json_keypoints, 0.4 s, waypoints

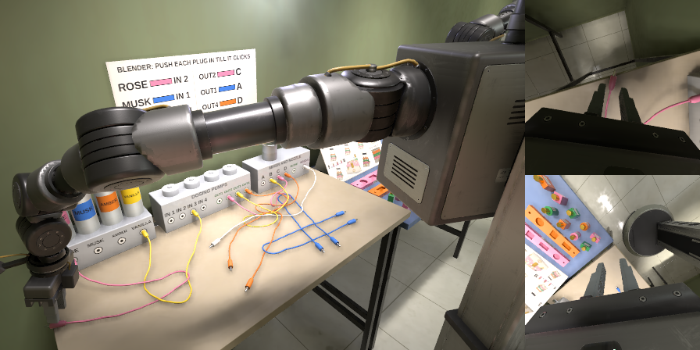R 373 -169 249, 0 0 -100, -100 -2 0, 26. L 136 873 48, 0 19 -98, 100 -2 0, 26. Camera -393 519 590, 88 -16 -45, -19 -98 -2
{"right": {"points": [373.6, -169.3, 368.7, 396.5, -168.8, 248.7, 350.3, -169.9, 248.7]}, "left": {"points": [135.5, 850.0, 165.8, 158.4, 872.6, 48.0, 112.9, 873.4, 48.1]}}

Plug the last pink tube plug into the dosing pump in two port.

{"right": {"points": [374.2, -168.9, 368.6, 397.1, -168.4, 248.5, 350.8, -169.5, 248.6]}, "left": {"points": [136.2, 857.2, 133.0, 159.3, 880.0, 15.2, 113.8, 880.8, 15.3]}}
